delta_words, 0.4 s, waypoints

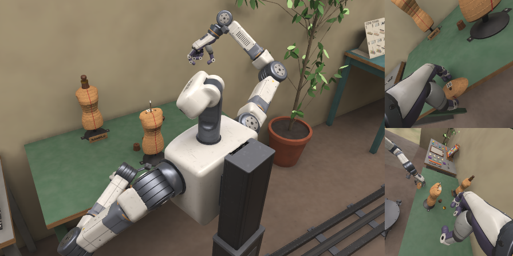R 47 633 1356, 2 99 -14, -99 0 -13, 34, tips 15 12 111, 15 81 112, 6 43 74, -10 40 66, -22 39 59. L -294 1093 1026, -2 100 2, 51 2 -86, 57, tips 15 -11 124, 24 -83 125, 6 -83 125, -10 -40 66, -21 -40 59. Base. Camera 1889, 1 59 81, 100 -1 0

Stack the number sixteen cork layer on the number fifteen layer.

R right 0 close 1t500500500i500500500m500501499r500500500l500500500 L right 2 down 2 near 2 tipaway 5 tipleft 2t500500500m500500500r500500500l501500501 B500499499
